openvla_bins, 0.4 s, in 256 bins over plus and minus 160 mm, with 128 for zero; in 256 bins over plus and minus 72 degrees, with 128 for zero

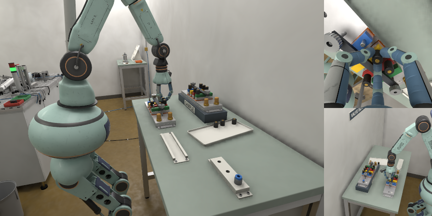R 7 -48 1023, 6 93 38, 54 29 -79, 14, tips 0 -15 146, 11 6 146, -15 8 145. Base. Camera 390, -4 -93 -35

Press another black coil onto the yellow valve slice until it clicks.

128 121 125 128 128 128 40 128 120 130 135 132 130 120 132 130 128 128 128
